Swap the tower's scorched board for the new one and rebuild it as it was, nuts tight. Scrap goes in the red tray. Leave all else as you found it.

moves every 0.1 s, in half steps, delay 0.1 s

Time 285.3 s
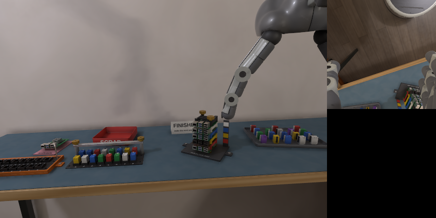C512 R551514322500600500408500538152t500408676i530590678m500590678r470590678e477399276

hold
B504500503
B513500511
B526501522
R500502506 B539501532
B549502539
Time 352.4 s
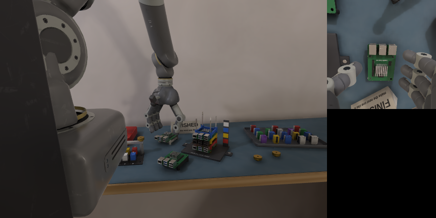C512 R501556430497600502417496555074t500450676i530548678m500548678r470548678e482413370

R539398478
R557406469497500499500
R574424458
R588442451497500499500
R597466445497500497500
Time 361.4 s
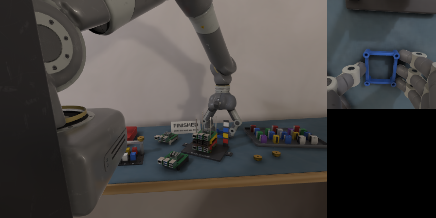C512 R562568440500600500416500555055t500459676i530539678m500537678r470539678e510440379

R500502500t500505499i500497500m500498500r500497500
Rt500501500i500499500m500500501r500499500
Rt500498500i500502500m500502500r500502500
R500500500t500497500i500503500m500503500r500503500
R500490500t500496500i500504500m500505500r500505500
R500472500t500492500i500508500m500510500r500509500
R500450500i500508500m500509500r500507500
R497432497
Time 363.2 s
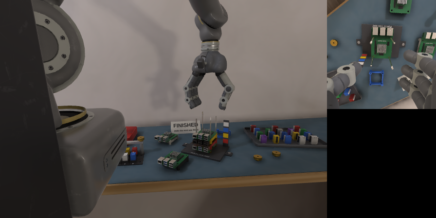C512 R538530408499600502416498555076t500450676i530549678m500548678r470548678e487403349

R486572480
R495574493
R500572500
R500568500e525528535
R499552498
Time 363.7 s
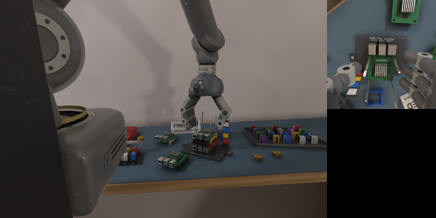C512 R536549405497600501416497555076t500450676i530549678m500548678r470548678e492407353

R497530499
R500512500
R500504500
hold
hold
R500500500t500504500i500496500m500496500r500496500
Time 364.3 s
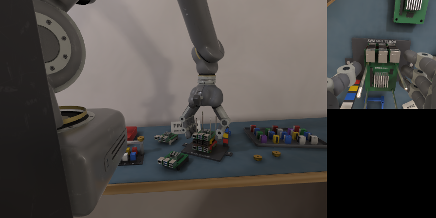C512 R535555404497600502416497555076t500450676i530549678m500548678r470548678e495410357

R500502500t500512500i500488500m500488500r500488500
Rt500512500
Rt500501500i500499500m500499500r500499500
Rt500502499i500501500m500501500r500501500
R500498500t500506499i500499500m500499500r500499500
R500490500t500508499i500496500m500496500r500496500
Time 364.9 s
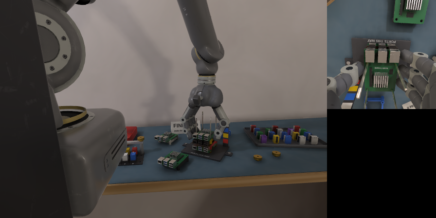C512 R535556404497600502416497555063t500455676i530542678m500542678r470542678e495410357

R500478500
R500464500i500495499m500495499r500495499
R500452500t500507499
R500450500
R500456500i500497500
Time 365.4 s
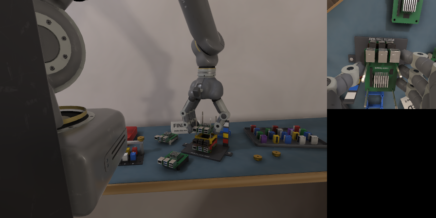C512 R535548404498600502416497555060t500457676i530541678m500541678r470541678e491407354

R500466500
R500472500
R500474500
R500472500
R500470500
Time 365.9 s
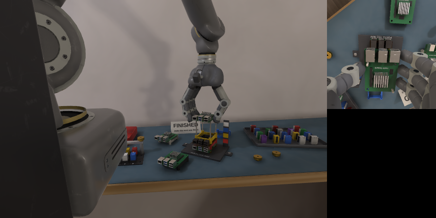C512 R535539404498600502416497555060t500457676i530541678m500541678r470540678e487403349

R500472500
R501482502
hold
hold
hold
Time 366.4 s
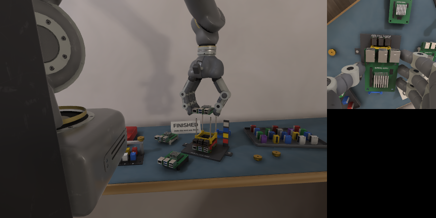C512 R535533405498600502416497555060t500457676i530541678m500541678r470540678e485402347

R507494508
R516488519
R530484540
R545482560
R558492576
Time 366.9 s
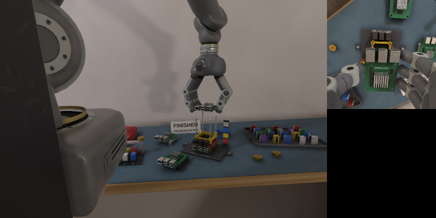C512 R539531409497600502416497555060t500457676i530541678m500541678r470540678e487403350

R565508584498498501500
R563538579
R554568567
R539590549
R526602535
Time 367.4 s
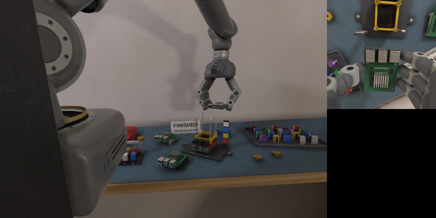C512 R555537430496600500416497554060t500457676i530541678m500541678r470540678e501419366

R514602520502498499500
R508592510
R503566503
R499544498
R499526498
